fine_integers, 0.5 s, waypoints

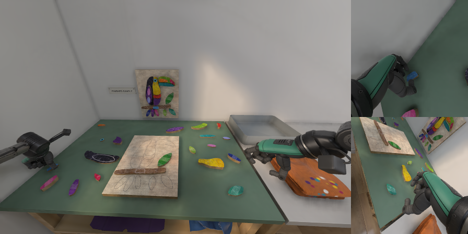R 434 -269 948, 0 0 -100, 77 64 0, 25, tips 16 20 106, 17 75 108, 6 43 74, -10 40 66, -21 39 60. L 522 615 812, -1 0 -100, -36 -93 1, 17, tips 17 -24 107, 17 -69 108, 6 -43 74, -10 -40 66, -21 -39 59. Base. Camera 167 4 1288, 88 4 -48, 4 -100 -1
43413,-26892,94808,-13249,-28432,-16,2451,1612,1953,10645,1661,7471,10793,617,4337,7403,-981,4008,6640,-2121,3894,5961,52170,61548,81243,30827,-5767,-207,1673,1736,-2444,10673,1695,-6914,10772,617,-4321,7403,-1021,-4029,6560,-2143,-3912,5923,0,0,0

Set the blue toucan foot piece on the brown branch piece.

43415,-26900,94802,-13247,-28430,-21,2516,1617,2035,10657,1586,7402,10760,630,4344,7550,-997,4028,6612,-2156,3872,5919,52197,61546,79426,30956,-5727,-133,1685,1734,-2493,10677,1647,-6917,10789,617,-4357,7351,-1033,-4091,6509,-2105,-3928,5861,8,16,2
